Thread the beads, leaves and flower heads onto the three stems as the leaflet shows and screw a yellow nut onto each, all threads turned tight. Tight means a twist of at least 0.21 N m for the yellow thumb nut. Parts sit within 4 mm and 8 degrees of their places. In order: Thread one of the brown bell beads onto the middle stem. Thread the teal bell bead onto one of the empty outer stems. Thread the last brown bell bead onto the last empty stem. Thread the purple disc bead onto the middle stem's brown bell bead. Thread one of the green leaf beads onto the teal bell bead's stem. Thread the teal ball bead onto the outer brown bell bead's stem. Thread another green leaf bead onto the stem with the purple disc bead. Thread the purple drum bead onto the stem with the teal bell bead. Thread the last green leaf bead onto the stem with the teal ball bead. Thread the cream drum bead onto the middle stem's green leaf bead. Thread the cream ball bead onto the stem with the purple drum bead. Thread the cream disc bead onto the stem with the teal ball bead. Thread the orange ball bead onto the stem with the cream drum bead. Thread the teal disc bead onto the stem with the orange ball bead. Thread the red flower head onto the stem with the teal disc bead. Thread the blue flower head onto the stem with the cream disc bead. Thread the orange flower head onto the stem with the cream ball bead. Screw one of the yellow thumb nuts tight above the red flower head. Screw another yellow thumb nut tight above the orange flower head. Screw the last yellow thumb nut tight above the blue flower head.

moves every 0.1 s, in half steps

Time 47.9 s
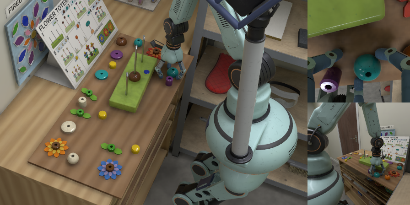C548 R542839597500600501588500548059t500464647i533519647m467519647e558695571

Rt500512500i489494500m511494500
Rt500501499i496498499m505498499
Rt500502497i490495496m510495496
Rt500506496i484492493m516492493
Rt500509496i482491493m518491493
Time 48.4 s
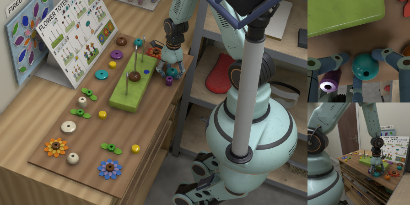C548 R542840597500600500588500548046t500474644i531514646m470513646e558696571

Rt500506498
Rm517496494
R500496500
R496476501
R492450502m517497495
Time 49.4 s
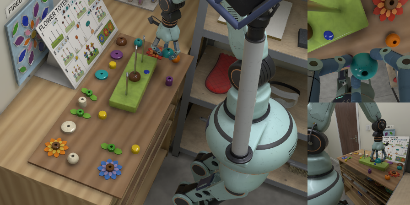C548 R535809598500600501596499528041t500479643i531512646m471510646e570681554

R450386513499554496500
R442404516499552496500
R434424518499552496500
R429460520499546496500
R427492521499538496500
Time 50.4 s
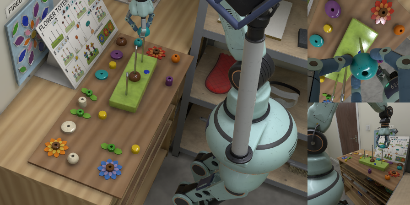C548 R510791605505600498595495469041t500479643i530512646m470510646e563685555

R502500499
Rt500493500
Rt500488503i489498497m510498497
Rt500488503
Rt500488502m511499497
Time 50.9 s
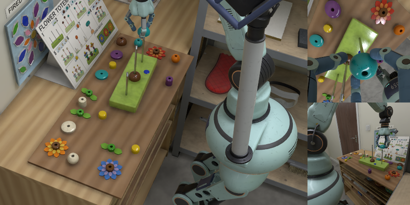C548 R510791605505600499595495469048t500469645i530512646m470509646e563685555

Rt500488501
Rt500488501
Rt500488501i490498498m510500498
Rt500488500
Rt500488500
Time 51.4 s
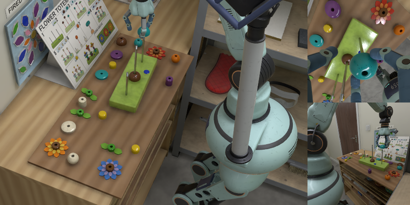C548 R510791605505600499595495470060t500450647i531512646m470510646e563685555

Rt500488499
Rt500488499
hold
hold
R502508499
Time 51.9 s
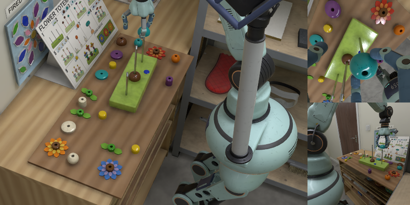C548 R510791605505600499595495469070t500435646i531512646m470510646e563685555

R503516497
R503520497
R502522499499500498500
R498530501498500494500
R498538501496500489500
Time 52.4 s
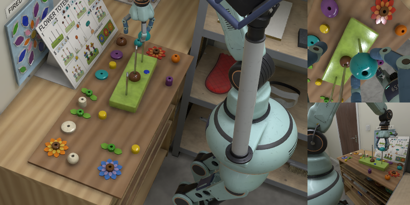C548 R511797604507600498595493470071t500435645i531512646m470510646e560687557

R496550501493500479500
R496562501491500469500
R494570502489500464500
R496570501489500466500
R498566501493500477500
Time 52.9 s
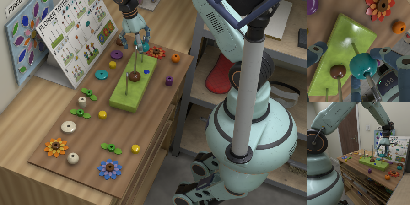C548 R510813605533594490589465471071t500435645i531512646m470510646e544704567

R500564500496500487500
R500564500
R499562498
R499542498
R500522500
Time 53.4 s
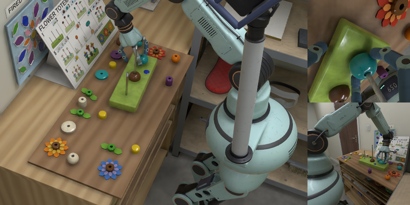C548 R510829605539591488587459472071t500435645i531511646m470510646e537715572

R500510500
hold
hold
Rt500492498i492499498m507500498
R500498500t500497500i497500500m502500500
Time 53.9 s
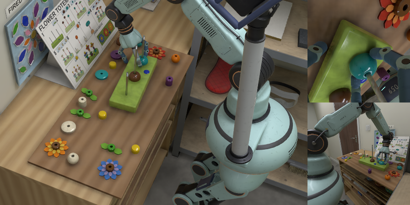C548 R510830605539591488587460472072t500433645i531511646m470510646e537716572

R500496500t500501500i501501500m499501500
R500496500t500501501i503502500m497502500
R498492501t500497500i504503500m496503500
R494488502t500494500i520515499m480515500
R485482505500494500500t500500501i517515500m481516501
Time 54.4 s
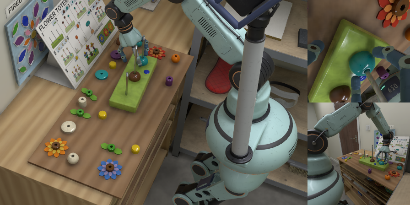C548 R510829605539591488587460472085t500429645i538516647m463515646e537715572

R471478509501484502500t500507501m486513500
R457474511500462508500t500511501i504506500m495507500
R447472517500440513500t500511501
R443470520500424515500
R442472522499414517500
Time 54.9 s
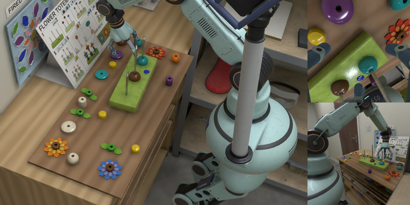C548 R498822609533594503594467511100t500441647i550529647m450529647e536713567

R450476528495410516500t500501500
R463480535492408515500
R478486543490410516500
R489492547488410514500
R502500554485410511500
